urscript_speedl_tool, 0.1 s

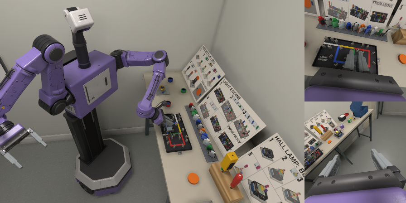R -428 675 395, 75 50 -44, -56 11 -82, 94. L 148 875 748, 76 64 12, 16 0 -99, 13. Base. Camera 1000, 3 69 73, 100 -5 0

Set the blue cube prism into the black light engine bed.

speedl(in_tool([0.000, 0.000, 0.000, 0.00, 0.00, 0.00]), a=5) # right
rq_move(0) # right
speedl(in_tool([-0.034, 0.000, 0.024, 0.00, 0.00, 0.00]), a=5) # left
rq_move(255) # left
set_base([0.000, 0.000, 0.00])
